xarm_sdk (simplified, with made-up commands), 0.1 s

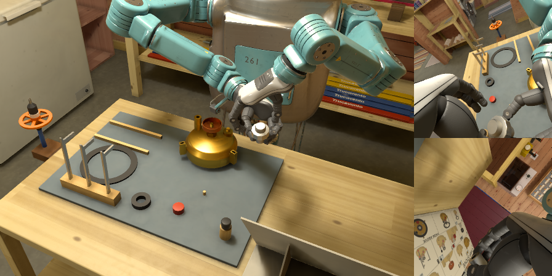R 534 52 221, 96 22 -16, -24 97 -10, 14, tips 16 29 124, 21 58 125, 5 57 125. L 550 41 278, -18 9 -98, -37 92 15, 58, tips 15 -11 125, 21 -83 125, 4 -84 126. Base. Camera 1243 112 792, -75 -20 -64, -27 96 1
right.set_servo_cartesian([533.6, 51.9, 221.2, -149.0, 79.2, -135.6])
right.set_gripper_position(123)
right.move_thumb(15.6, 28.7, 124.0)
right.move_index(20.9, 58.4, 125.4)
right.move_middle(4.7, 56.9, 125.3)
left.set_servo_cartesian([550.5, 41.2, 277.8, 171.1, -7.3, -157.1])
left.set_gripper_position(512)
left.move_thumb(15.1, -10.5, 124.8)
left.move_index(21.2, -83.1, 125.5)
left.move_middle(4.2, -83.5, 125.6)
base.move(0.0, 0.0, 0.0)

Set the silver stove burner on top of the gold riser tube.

right.set_servo_cartesian([533.9, 51.8, 221.1, -149.3, 79.2, -135.9])
right.set_gripper_position(0)
right.move_thumb(17.2, 51.7, 115.8)
right.move_index(20.0, 44.0, 119.0)
right.move_middle(4.9, 48.0, 121.3)
left.set_servo_cartesian([548.6, 43.3, 273.8, 171.7, -9.7, -157.7])
left.set_gripper_position(487)
left.move_thumb(15.1, -12.5, 124.8)
left.move_index(21.2, -80.1, 125.5)
left.move_middle(4.2, -80.5, 125.6)
base.move(0.1, 0.0, 0.0)
